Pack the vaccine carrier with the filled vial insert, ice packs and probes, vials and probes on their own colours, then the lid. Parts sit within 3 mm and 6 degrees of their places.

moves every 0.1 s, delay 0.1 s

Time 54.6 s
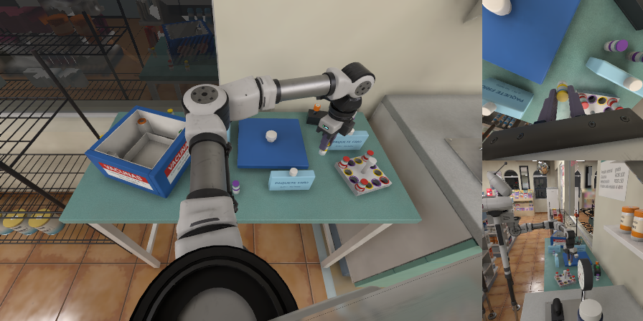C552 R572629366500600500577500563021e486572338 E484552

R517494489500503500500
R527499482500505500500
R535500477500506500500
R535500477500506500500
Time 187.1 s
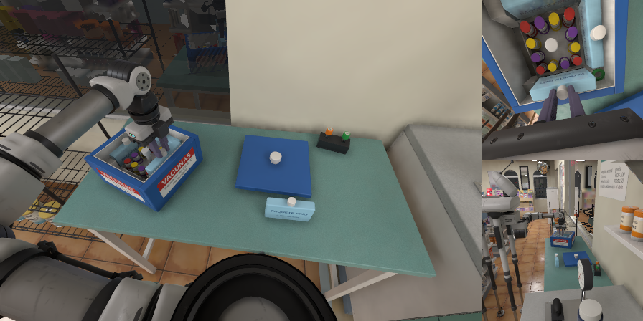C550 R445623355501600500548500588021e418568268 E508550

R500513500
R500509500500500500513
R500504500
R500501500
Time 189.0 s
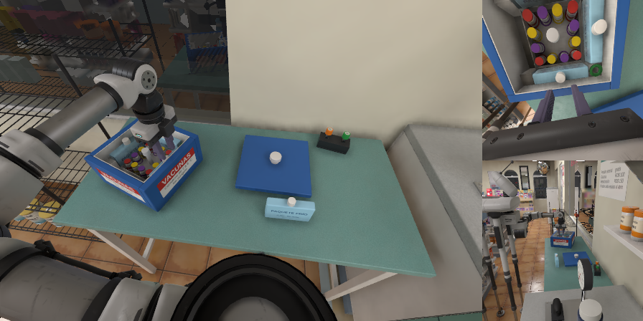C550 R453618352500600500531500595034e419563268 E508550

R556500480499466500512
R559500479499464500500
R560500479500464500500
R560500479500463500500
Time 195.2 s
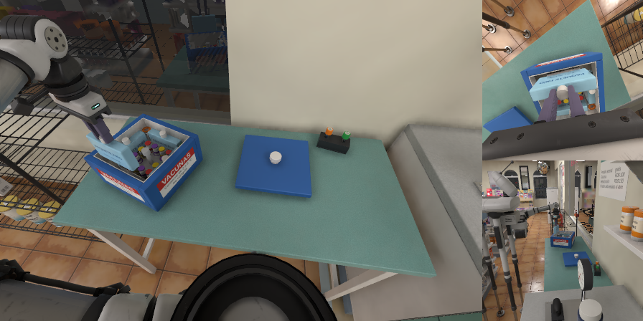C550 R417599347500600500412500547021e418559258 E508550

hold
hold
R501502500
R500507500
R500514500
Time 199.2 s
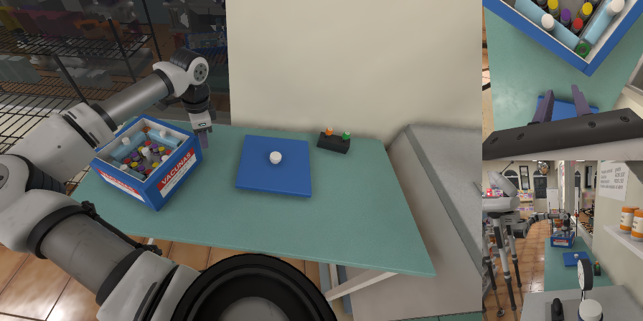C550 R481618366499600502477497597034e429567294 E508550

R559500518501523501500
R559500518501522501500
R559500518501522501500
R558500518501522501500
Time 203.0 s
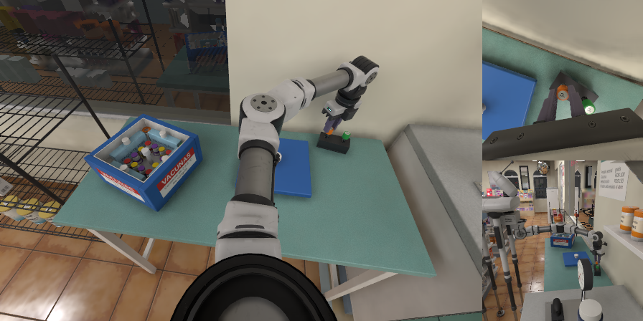C550 R584633397496599510591500541022e513574338 E508550

R496458500
R486451499
R474450499
R459455500
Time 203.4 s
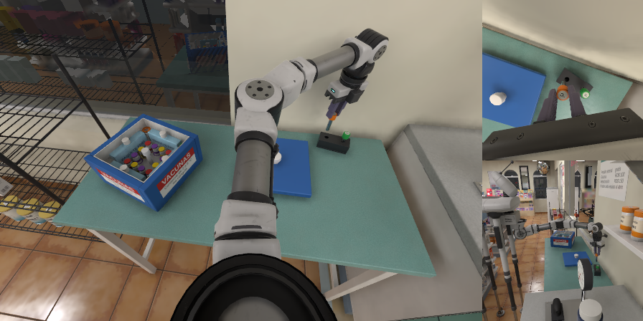C550 R578613397496599510591500542022e508564337 E508550

R448464499e456485496
R441478499
R438490499499501500500
R437497499
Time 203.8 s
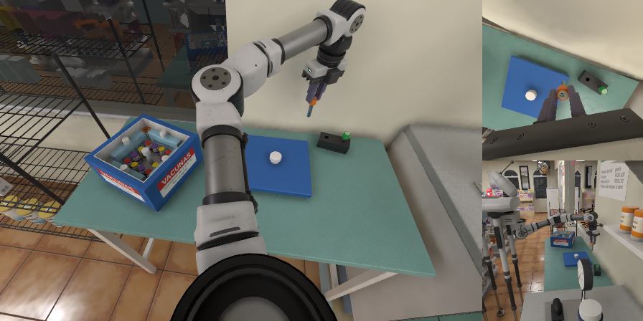C550 R554602396496599510591500541022e487559334 E508550

R437499499
R437500499
R437501498
R438501498
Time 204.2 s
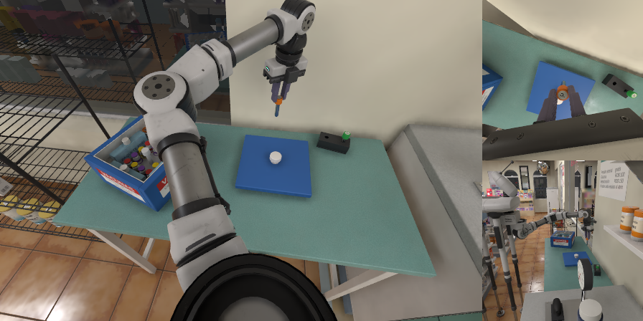C550 R526602396496599509591500541022e465560327 E508550

R438500499
R437500499
R437500499500501500500
R437500499
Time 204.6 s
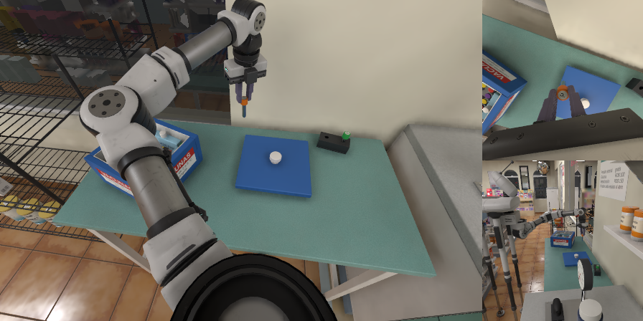C550 R498602395496600509592500540022e449561317 E508550

R438500499
R438500498
R437500498
R437500499
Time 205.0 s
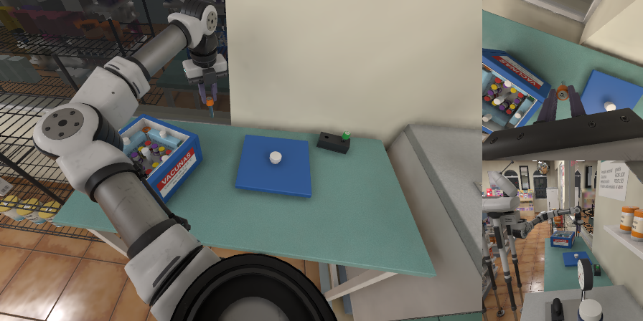C550 R471602395496600509592500540022e439562307 E508550

R437500499
R437501499
R438501499501500501500
R439500499501501501500
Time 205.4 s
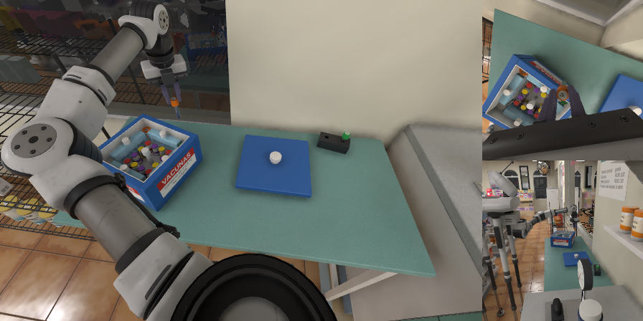C550 R443602394496599509592500540022e434563301 E508550

R441500498
R450500498
R462502499
R477509500
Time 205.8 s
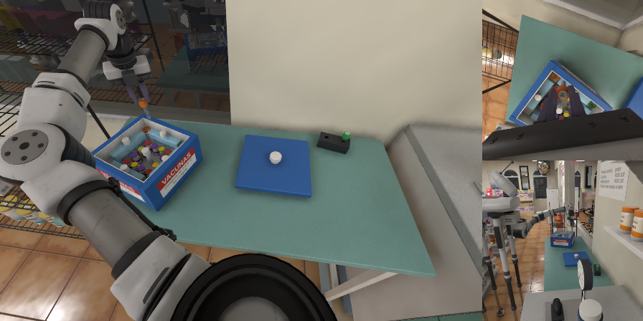C550 R421602393496599510592500539022e433563300 E508550

R489516500
R496521500
R499522500
R500516501
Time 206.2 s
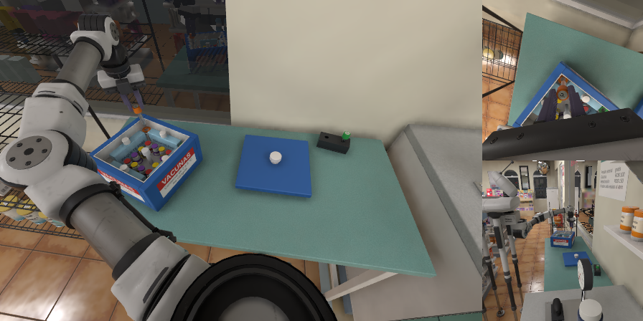C550 R418611393496599510592500539022e431567299 E508550

R500508501
hold
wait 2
R500501500
R500502500
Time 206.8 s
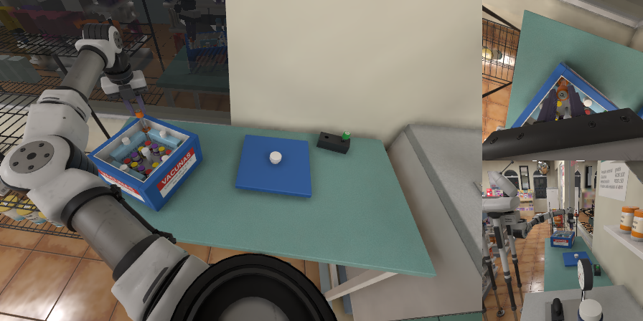C550 R418613394496599510592500539022e431568299 E508550

R499503501
R499504501
R500505500
R501506500
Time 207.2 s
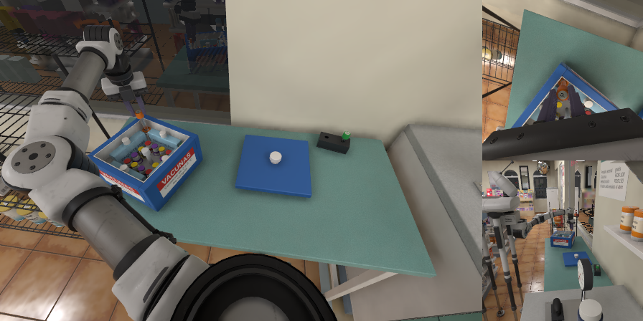C550 R418614394496599510592500539022e431569299 E508550

R500506500
R500505500
R500505500
R500506500
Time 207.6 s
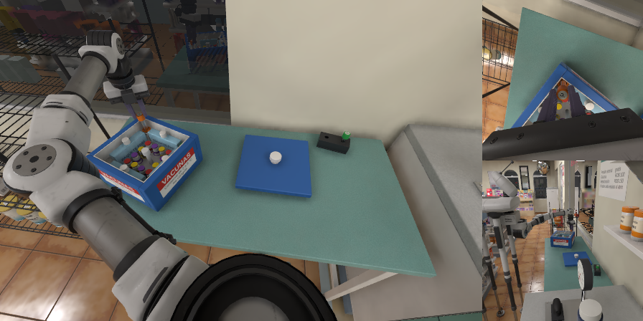C550 R418617394496599510592500539022e431571299 E508550

R500506500
R500506500
R500506500
R500506500
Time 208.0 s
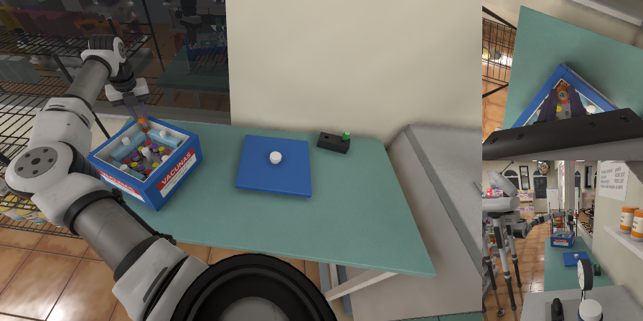C550 R418620394496599510592500539022e431572299 E508550

R500505500
R500505500
R500504500
R500502500500500500514
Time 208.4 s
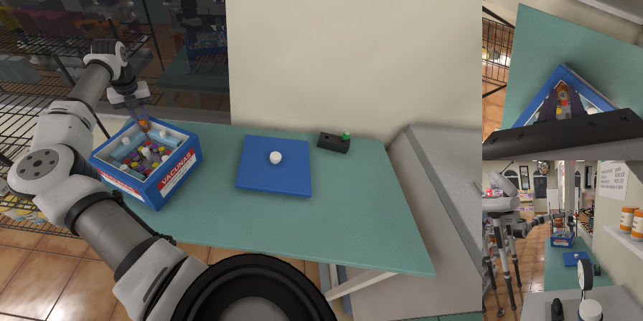C550 R418622394496599510592500539022e430573299 E508550

R500501500
hold
hold
hold
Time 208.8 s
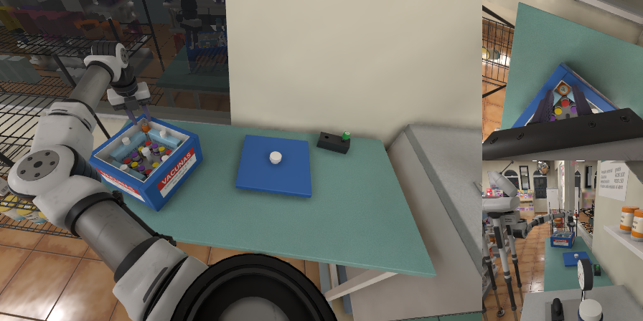C550 R418622394496599510592500539036e430573299 E508550

R500501500
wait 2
R501495500
R503490500
R509489500
R517491500
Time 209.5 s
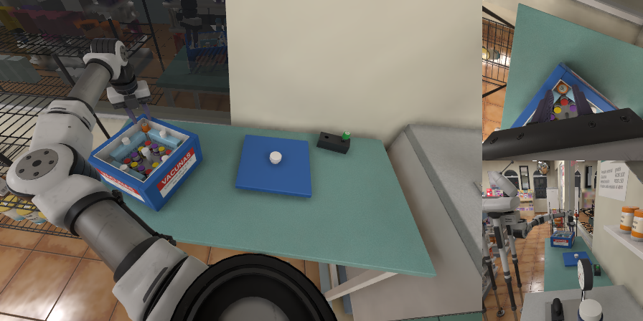C550 R419620394496599510592500539036e430571299 E508550

R532495500500501500500e499501499
R545498500
R554500499499501500500
R560500499
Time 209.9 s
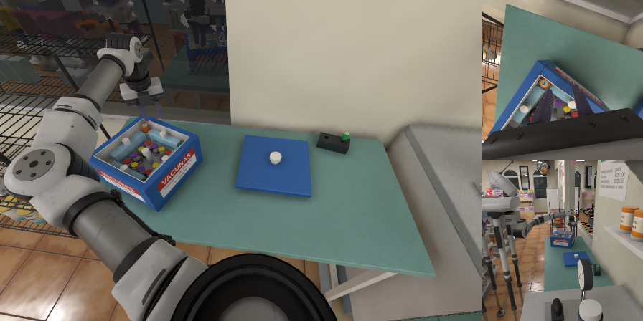C550 R435618394495599510592500538036e431572299 E508550

R562500500499501499500
R562500500499502499500
R562500499498502499500
R562500499
